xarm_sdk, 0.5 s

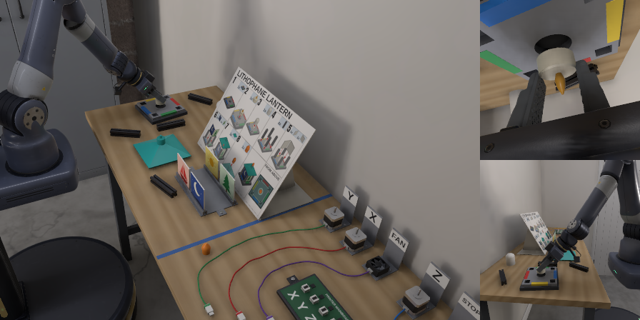R 536 188 63, 67 3 -74, -4 100 0, 35. Base. Camera 71 -1211 850, 41 69 -59, 88 -48 5
arm.set_servo_cartesian([535.5, 187.9, 62.6, 179.9, 42.2, -178.0])
arm.set_gripper_position(268)
base.move(0.0, 0.0, 0.0)

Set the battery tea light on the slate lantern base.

arm.set_servo_cartesian([536.2, 188.3, 50.3, 179.9, 42.2, -178.0])
arm.set_gripper_position(208)
base.move(-0.1, 0.1, 0.0)
